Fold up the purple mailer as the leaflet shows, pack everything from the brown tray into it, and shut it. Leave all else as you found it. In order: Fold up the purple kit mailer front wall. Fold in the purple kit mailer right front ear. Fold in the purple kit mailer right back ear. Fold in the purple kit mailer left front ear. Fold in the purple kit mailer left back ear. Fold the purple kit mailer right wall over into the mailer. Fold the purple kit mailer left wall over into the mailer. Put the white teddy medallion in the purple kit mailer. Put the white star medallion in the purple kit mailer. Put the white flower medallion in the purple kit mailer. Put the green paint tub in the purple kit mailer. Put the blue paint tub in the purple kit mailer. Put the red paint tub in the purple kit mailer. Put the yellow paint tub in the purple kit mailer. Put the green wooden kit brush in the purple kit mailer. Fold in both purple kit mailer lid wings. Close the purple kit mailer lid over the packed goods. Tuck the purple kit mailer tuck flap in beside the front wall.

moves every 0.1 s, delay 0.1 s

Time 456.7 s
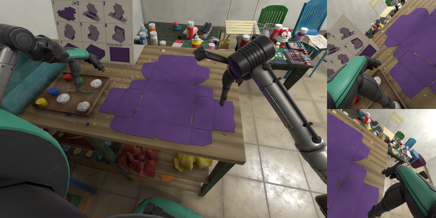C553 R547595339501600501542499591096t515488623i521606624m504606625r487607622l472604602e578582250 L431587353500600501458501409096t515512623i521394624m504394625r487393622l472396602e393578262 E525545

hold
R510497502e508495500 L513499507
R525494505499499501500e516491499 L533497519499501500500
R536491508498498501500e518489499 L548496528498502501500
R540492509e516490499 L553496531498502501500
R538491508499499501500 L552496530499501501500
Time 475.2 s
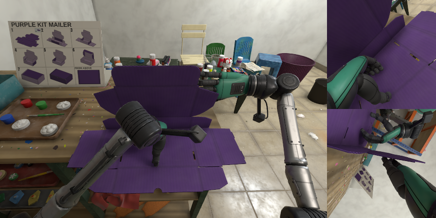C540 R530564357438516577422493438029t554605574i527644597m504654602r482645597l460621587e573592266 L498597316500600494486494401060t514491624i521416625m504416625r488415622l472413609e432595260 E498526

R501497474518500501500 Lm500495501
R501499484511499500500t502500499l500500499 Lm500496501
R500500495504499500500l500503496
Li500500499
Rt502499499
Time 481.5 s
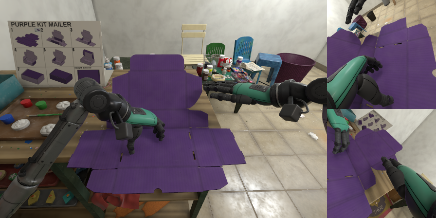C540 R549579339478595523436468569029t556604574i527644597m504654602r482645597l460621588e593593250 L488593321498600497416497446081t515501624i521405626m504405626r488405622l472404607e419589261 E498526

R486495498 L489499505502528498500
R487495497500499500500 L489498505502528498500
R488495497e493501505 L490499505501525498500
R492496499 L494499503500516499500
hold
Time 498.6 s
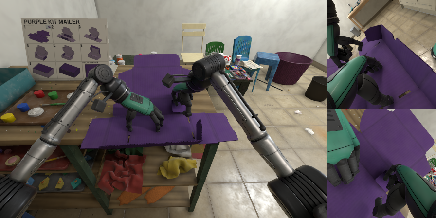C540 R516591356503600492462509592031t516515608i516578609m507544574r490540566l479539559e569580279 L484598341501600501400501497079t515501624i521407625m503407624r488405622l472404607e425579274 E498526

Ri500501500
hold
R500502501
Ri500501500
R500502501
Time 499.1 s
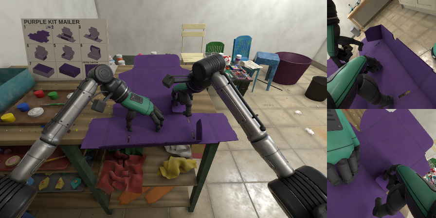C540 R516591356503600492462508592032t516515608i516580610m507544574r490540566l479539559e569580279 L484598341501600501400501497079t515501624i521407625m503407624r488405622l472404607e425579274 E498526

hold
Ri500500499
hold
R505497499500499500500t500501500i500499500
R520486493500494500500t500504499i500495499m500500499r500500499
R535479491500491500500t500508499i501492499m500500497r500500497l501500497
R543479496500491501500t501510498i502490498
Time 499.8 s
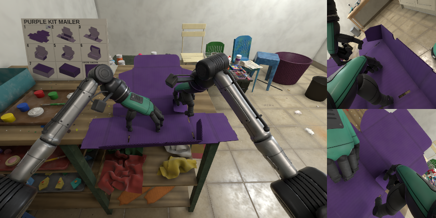C540 R520589355504600493459508591030t516516608i516578609m507544574r490540566l479539559e572580278 L484598341501600501400501497079t515501624i521407625m503407624r488405622l472404607e425579274 E498526

R546483499501492502500t500499499i500502499m500500501r500500501l500500501
R547485492504491503500t500494500l500500502
R547486484507490505500
R546486480508490506500t500497500l500500501
R541491477509490507500
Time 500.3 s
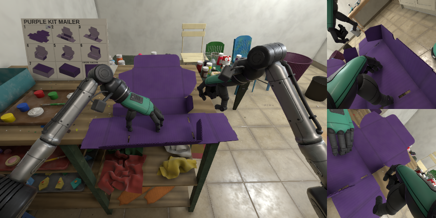C540 R543580350500600499444501583028t516517607i516577607m507544574r490540565l479539559e587580271 L484598341501600501400501497079t515501624i521407625m504407624r488405622l472404607e425579274 E498526

R529504470511490509500
R517517464512490512500e512532442
R509526460513490514500e500537433
R505532461513490513500e490534431
R502538469511492511500
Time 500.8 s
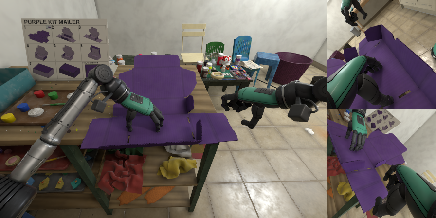C540 R555581336484597517433477571029t516516607i516577607m507544574r490540566l478539560e596593246 L484598341501600501400501497079t515501624i521407625m504407624r488405622l472404607e425579274 E498526

R500542481507495508500
R497544495503498504500
R496537507
R496522516
R498508521
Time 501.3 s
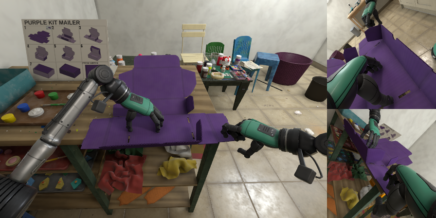C540 R555601326468591528431457559029t516516607i516577607m507544574r490540566l478539560e589602225 L484599341501600501400501497079t515501624i521407625m503407624r488405622l472404607e425579274 E498526

R499502521
R499499519500500500500
R499495515
R499489511
R499482506
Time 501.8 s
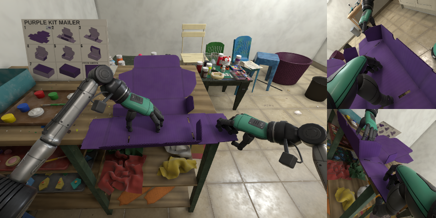C540 R554603336468591528431458559029t516516607i516577607m507544574r490540566l478539560e589601234 L484599341501600501400501497079t515501624i521407625m504407624r488405622l472404607e425579274 E498526

R496474502
R492465501
R486460501e501494519
R480460500e499494521
R474463499e498494522
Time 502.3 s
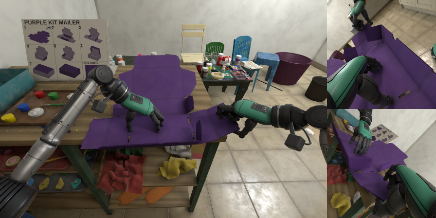C540 R551588337468591528431458559029t516516607i516577607m507544574r490540566l478539560e591598241 L484599341501600501400501497079t515501624i521407625m504407624r488405622l472404607e425579274 E498526

R469467499e496494522
R464472499
R459478499
R457485498
R455492498
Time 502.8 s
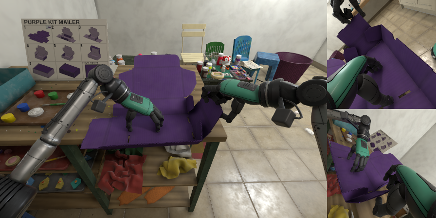C540 R537573336468591528431458559029t516516607i516577607m507544574r490540566l478539560e588595252 L484598341501600501400501497079t515501624i521407625m504407624r488405622l472404607e425579274 E498526

R461496498
R477499499
hold
hold
hold
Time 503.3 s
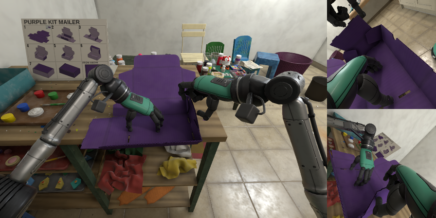C540 R520570335468591528432458559029t516516607i516577607m507544574r490540566l478539560e583595257 L484598341501600501400501497079t515501624i521407625m504407624r488405622l472404607e425579274 E498526

R519502503
R537504504e513500489
R547510505t501500500e515501484
R545515505e514502483
R542518504499499500500e513502482
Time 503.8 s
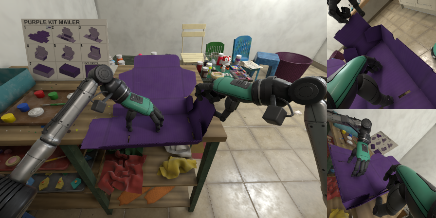C540 R534572336468590528432457559029t516516607i516577607m507544574r490540566l478539560e587595253 L484598341501600501400501497079t515501624i521407625m504407624r488405622l472404607e424579274 E498526

R540518503500498500500
R542507502500495500500
R541496501500492500500
R527492502
hold
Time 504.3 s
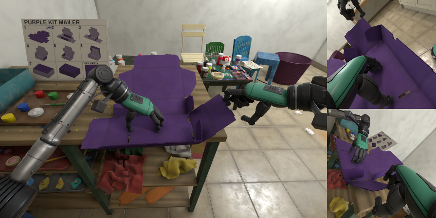C540 R555575336465590526427457553029t517516607i516577607m507544574r490540566l478539560e594594248 L484598341501600501400501497079t515501624i521407625m504407624r488405622l472404607e425579274 E498526

hold
R499500501
hold
hold
R497492505497491495500 L499494503499499500500t500499500i500499500
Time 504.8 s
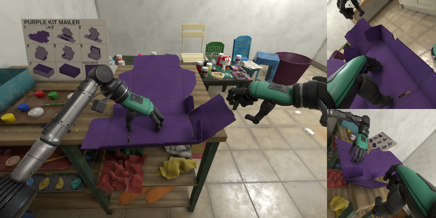C540 R556575336466590525427457553029t517516607i516577607m507544574r490540566l478539560e595592248 L484598341501600501400501497079t515501624i521407625m504407624r488405622l472404607e425579274 E498526

R495483508494483490500 L497478506499497500500t500501500i500497500m500497501r500498500l500499499
R494478509494480487500 L495465506500496499500t500503500i500496500m500496500r500496500l500497499
R491481507495480488500 L490464499500495499500t500504500i500496500m500496500
R486485506496480489500 L480469488500494499500
R480489506497481489500 L469475479500492498500
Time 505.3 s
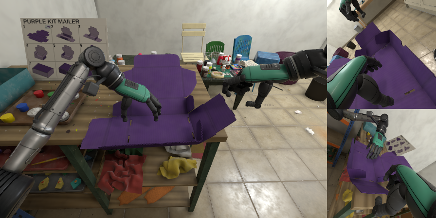C540 R553567339478597509408476531029t517516607i516577607m507544574r490540566l478539560e597579264 L481585341502600501400502491087t515504624i521402625m504402625r488402622l472403606e424575276 E498526

R477492507498481489500e493469528 L462480473500491498500
R476494508499481489500e496465524 L459481470500491497500
R477495508499482490500e493465522 L459481469500491497500e462502472
R478495506499483491500e488468520 L462482471500492498500e461495471
R486497503500489494500e492480512 L476489481499495499500e474495481
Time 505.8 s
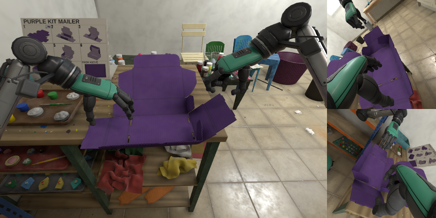C540 R543564342496600500400496499029t517516607i516577607m507544574r490540566l478539560e592562279 L462574327506600503403507475088t515505624i521401625m504402625r488401622l472403606e408578265 E498526

L491496492
R500501501
R501501501
hold
Lt500501500i499499500m500506500r500501500
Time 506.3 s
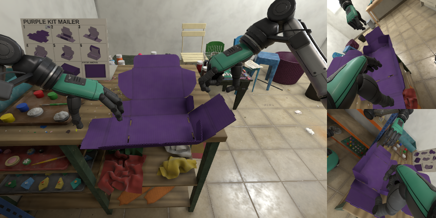C540 R540564343499600500400499492029t517516607i516577607m507544574r490540566l478539560e590557282 L458573324507600502404507472088t515505624i521401625m504402625r488401622l472403606e401577260 E498526

Lt500503500i498497500m500525493r500518498l500506502
Lt500506499i496495499m501547473r501547482l504535501
Lt500506499i495495498m502545457r502554458l507555481
Lm504526462r502534453l505547456
Lm502507481r501511465l503520458
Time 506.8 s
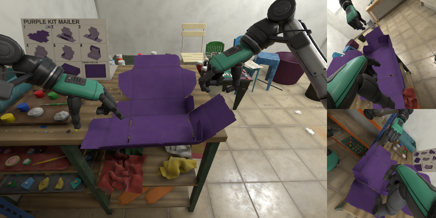C540 R540564343499600500400499492029t517516607i516577607m507544574r490540566l478539560e590557282 L458573324507600502404507473072t515511623i516396624m506453590r489456591l478453598e401577260 E498526

Li500499500m500502493r501501485l500503476
Lm500500495l500499492
Rt499500500i500500501 Lr500500498l501500497
Rt500499503i500503505m499500503 Ll501500498
Rt501492512i501511514m499502520 Lr500500499l501500498
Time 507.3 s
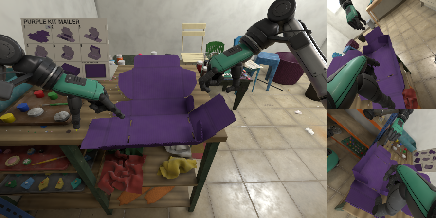C540 R540564343499600500400499492029t516516607i516577607m507544574r490540566l478539560e590557282 L458573324507600502404507473072t515512623i515394624m506456575r490460567l479462562e401577260 E498526

Rt500483516i503521516m498522541
Rt500476512i506522510m500547545
Rt499480504i506514502m501551528 Ll500499499
Rt499490500i505506500m502536509
Rt499496500m501521501
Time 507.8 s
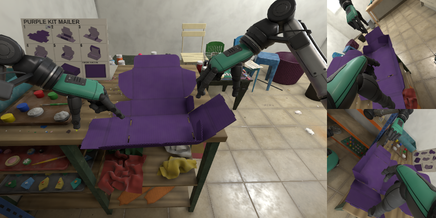C540 R540564343499600500400499492092t516490623i522604624m506591625r490540566l478539560e590557282 L458573324507600502404507473072t515512623i515394624m506456574r490460566l479461560e401577260 E498526

Rt499498500i501501500
hold
hold
R480505499t500503501i500496501 L495502489500496499500t500499500i500501500
R460510498t500508501i500492501m500494499 L491505478501493499500t500494502i500506502
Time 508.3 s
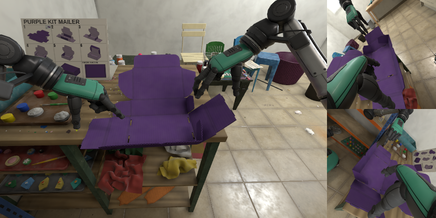C540 R540564343499600500400499492096t515487623i524606624m506606626r490540566l478539560e590557282 L458573324507600502404507473072t515512623i515394624m506456574r490460566l479461560e401577260 E498526

R448512496t500511502i500493501m500489500 L488507471501491499500t500491501i500509501
R449511496t500505500i500495500m500490500 L488506471501492498500i500509501
R453515497t500504500i500496500m500495500 L490507472500492498500
R458519498t500504501m500499500 L491508473500492499500t500496500i500504500
R471530498t500514501i500493501m500494500r500501498l501500498 L491513474500493499500i500504501
